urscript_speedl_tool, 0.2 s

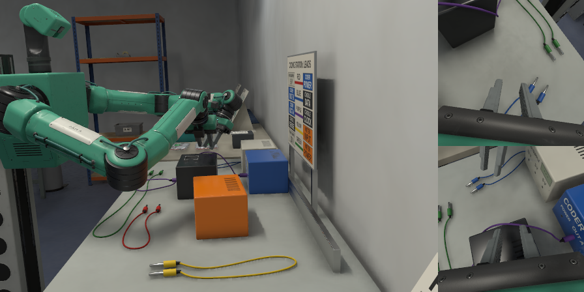R -59 254 1442, 12 77 63, 98 0 -18, 29. L -55 299 1637, -49 82 -31, -68 -14 72, 30. Base. Camera 1210, -1 18 98, 100 4 0

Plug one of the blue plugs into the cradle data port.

speedl(in_tool([0.000, 0.000, 0.000, 0.00, 0.00, 0.00]), a=5) # right
rq_move(187) # right
speedl(in_tool([-0.075, 0.121, 0.056, -0.39, 0.04, 1.11]), a=5) # left
rq_move(187) # left
set_base([0.000, 0.000, 0.00])
